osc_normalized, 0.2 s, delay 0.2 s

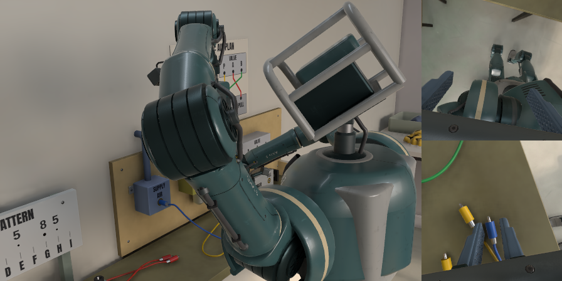R 486 -379 38, -4 -36 -93, -99 13 -1, 24. L 199 208 455, 0 0 -100, 0 -100 0, 110. Base. Camera -276 752 677, 62 -74 -27, -77 -64 -3

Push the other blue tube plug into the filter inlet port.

[-0.002, 0.007, -0.029, 0.000, 0.000, 0.000, 0.56, 0.000, 0.000, 0.000, 0.000, 0.000, 0.000, -1.00, 0.000, 0.000, 0.000]
